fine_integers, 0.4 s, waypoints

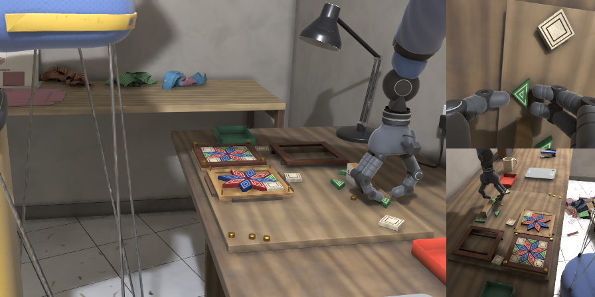R 743 -133 36, -1 0 -100, -100 10 1, 33, tips 0 -28 158, 15 27 160, -15 27 160. Camera 3 -1044 497, 33 89 -30, 94 -34 3
74343,-13263,3577,21029,-23234,-76,3283,0,-2835,15844,1517,2708,15976,-1517,2687,15988

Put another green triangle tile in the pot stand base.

74380,-13338,2677,21041,-23248,-55,2955,0,-2657,15788,1517,2414,15972,-1517,2393,15985
